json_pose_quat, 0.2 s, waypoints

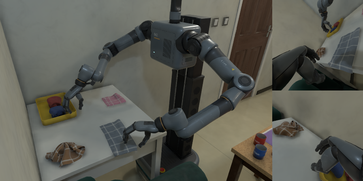R 677 -50 882, -1 10 -99, 100 5 0, 42, tips 17 18 123, 26 76 125, 6 76 125, -15 76 121. L 522 339 878, 43 -13 -90, -67 62 -41, 51, tips 17 -13 123, 27 -80 125, 6 -81 125, -16 -81 121. Base. Camera 861 925 1477, -46 -76 -46, -86 51 0
{"right": {"position": [0.677, -0.050, 0.882], "rotation": [0.037, -0.688, -0.724, -0.034], "gripper": 0.042, "thumb": [0.017, 0.018, 0.123], "index": [0.026, 0.076, 0.125], "middle": [0.006, 0.076, 0.125], "ring": [-0.015, 0.076, 0.121]}, "left": {"position": [0.522, 0.339, 0.878], "rotation": [0.171, -0.409, 0.883, -0.150], "gripper": 0.051, "thumb": [0.017, -0.013, 0.123], "index": [0.027, -0.080, 0.125], "middle": [0.006, -0.081, 0.125], "ring": [-0.016, -0.081, 0.121]}, "base": [0.000, 0.000, 0.000]}

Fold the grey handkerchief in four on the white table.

{"right": {"position": [0.678, -0.051, 0.882], "thumb": [0.016, 0.017, 0.123], "middle": [0.006, 0.075, 0.125]}, "left": {"position": [0.523, 0.339, 0.867], "rotation": [0.207, -0.341, 0.901, -0.172], "index": [0.026, -0.081, 0.125]}}
